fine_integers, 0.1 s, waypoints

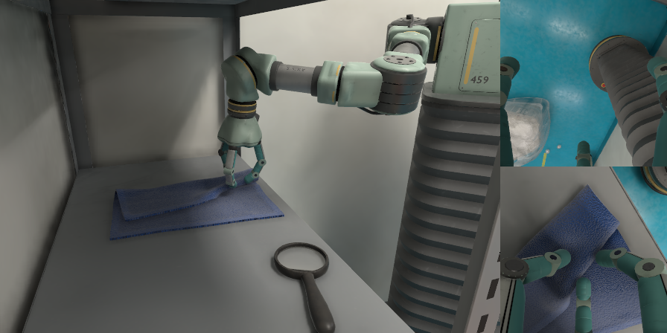R 446 -505 981, -6 -11 -99, 39 91 -13, 33, tips 0 -25 146, 21 12 145, -21 12 145. L 418 142 1151, 0 0 -100, 0 -100 0, 142, tips 0 82 147, 71 -41 147, -71 -41 147. Camera 1093 -154 1275, -84 -42 -34, -44 90 0
44621,-50519,98070,-6174,-30380,1901,3272,0,-2505,14574,2058,1203,14544,-2103,1199,14529,41776,14231,115135,31408,48,-37,14210,0,8201,14657,7110,-4105,14652,-7109,-4104,14653

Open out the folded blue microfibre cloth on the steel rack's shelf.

44478,-50427,97271,-6152,-30367,1908,2847,0,-2388,14583,2020,1178,14524,-2055,1172,14509,41819,14162,115127,31409,47,-24,14210,0,8201,14657,7110,-4105,14652,-7109,-4104,14653
